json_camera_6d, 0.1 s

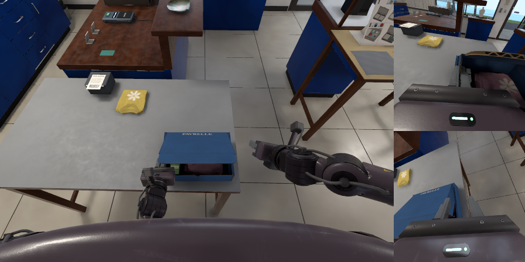R 212 48 626, -13 -17 98, 96 20 17, 44. L -134 99 718, -1 -63 78, 100 -4 -2, 3. Base. Head 0 57. Camera 792, 0 -54 -84
{"right": {"position": [0.212, 0.048, 0.626], "rotation": [0.228, -0.964, -0.134, 0.964, 0.205, 0.167], "gripper": 0.044}, "left": {"position": [-0.134, 0.099, 0.718], "rotation": [-0.046, -0.776, -0.629, 0.999, -0.043, -0.021], "gripper": 0.003}, "base": [0.000, 0.000, 0.000], "head": [-0.001, 1.000]}

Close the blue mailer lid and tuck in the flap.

{"right": {"position": [0.206, 0.041, 0.620], "rotation": [0.352, -0.932, -0.085, 0.932, 0.341, 0.119], "gripper": 0.047}, "left": {"position": [-0.134, 0.099, 0.718], "rotation": [-0.049, -0.777, -0.628, 0.999, -0.045, -0.023], "gripper": 0.004}, "base": [0.000, 0.000, 0.000], "head": [-0.002, 1.000]}
